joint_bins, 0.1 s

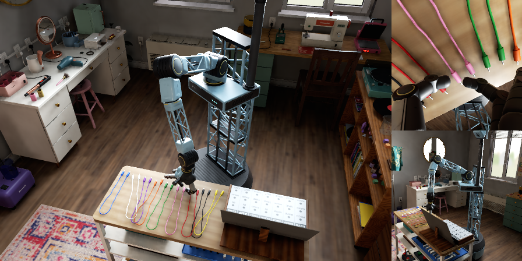R joints -19 63 23 107 117 -32 -7, 539 337 15, 2 -14 -99, 14 -98 14, 24, tips 0 -25 158, 30 125 157, 0 23 160, -30 125 157. Torso joints 613. Base. Camera 1189 1318 1410, -46 -62 -63, -80 60 0

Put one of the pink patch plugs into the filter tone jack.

127 130 127 127 127 129 129 41 128 128 128 128 128 128 128 128 128 128 128 128 128 128 128 128
